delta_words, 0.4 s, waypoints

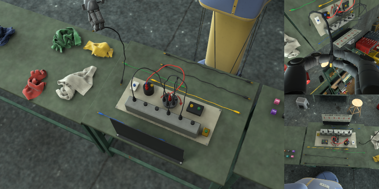R -363 1218 1067, 14 80 -59, 52 -56 -64, 7, tips 0 -16 159, 15 13 161, -15 14 160. Base. Camera 2623, -8 88 47, 100 9 0

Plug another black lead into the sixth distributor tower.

R left 1 away 1 tipaway 0 close 7t500507497i500493495m500495498 B500500500
